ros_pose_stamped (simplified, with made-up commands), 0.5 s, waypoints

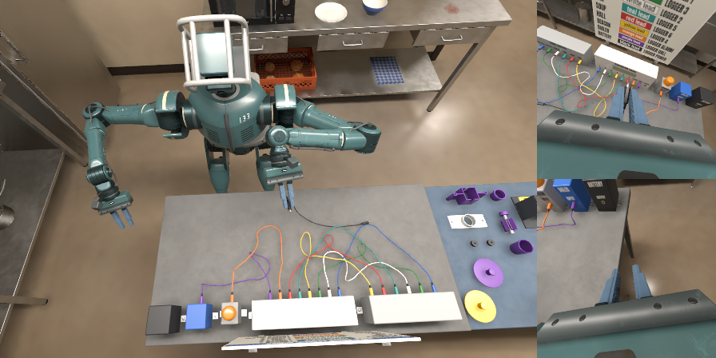R 413 -413 172, 61 19 -77, 29 -96 0, 22. L 444 190 365, 80 12 -58, 16 -99 2, 10. Base. Camera 755 129 1159, -45 0 -89, 6 100 -2
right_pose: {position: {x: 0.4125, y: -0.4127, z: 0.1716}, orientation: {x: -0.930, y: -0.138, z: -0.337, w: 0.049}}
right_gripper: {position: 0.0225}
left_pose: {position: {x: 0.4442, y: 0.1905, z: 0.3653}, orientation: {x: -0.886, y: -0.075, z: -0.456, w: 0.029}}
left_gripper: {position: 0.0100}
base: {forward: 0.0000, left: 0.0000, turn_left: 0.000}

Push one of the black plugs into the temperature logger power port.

right_pose: {position: {x: 0.4124, y: -0.4128, z: 0.1713}, orientation: {x: -0.930, y: -0.138, z: -0.337, w: 0.050}}
left_pose: {position: {x: 0.4502, y: 0.0626, z: 0.5092}, orientation: {x: -0.836, y: 0.172, z: -0.509, w: -0.112}}
left_gripper: {position: 0.0004}
base: {forward: 0.0000, left: 0.0001, turn_left: 0.000}
